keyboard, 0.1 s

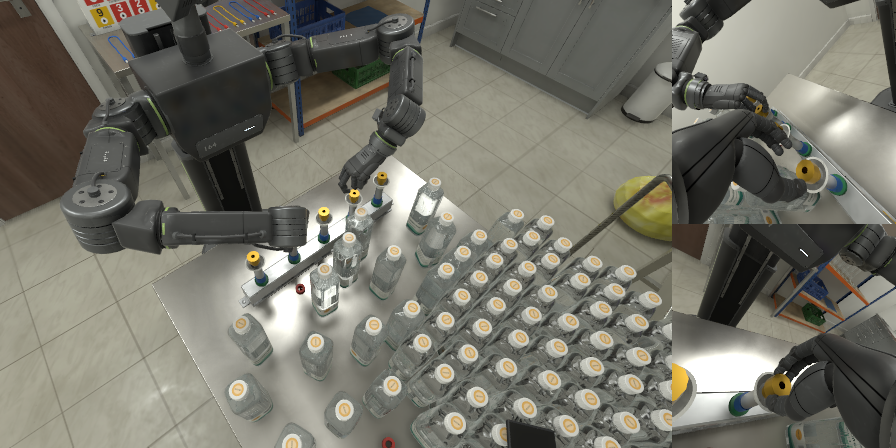R -90 656 422, 1 100 0, -7 0 100, 20, tips 13 23 104, 20 56 105, 5 56 105, -8 35 47, -18 35 43. L 64 616 550, 0 100 0, 88 0 48, 37, tips 13 -14 105, 20 -64 106, 5 -64 105, -8 -35 54, -18 -33 48. Base. Camera 823, 2 82 57, 100 -3 0

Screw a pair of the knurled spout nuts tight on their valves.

R> x15 L> x1
